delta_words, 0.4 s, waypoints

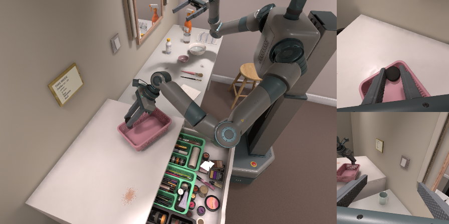R 77 484 1215, -80 28 -53, -55 0 83, 128. L -186 708 576, -61 76 -21, -32 0 95, 34. Camera 949, 0 75 66, 100 0 0

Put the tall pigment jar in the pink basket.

R right 0 tipaway 0 L right 4 down 6 away 6 tipaway 0 close 5
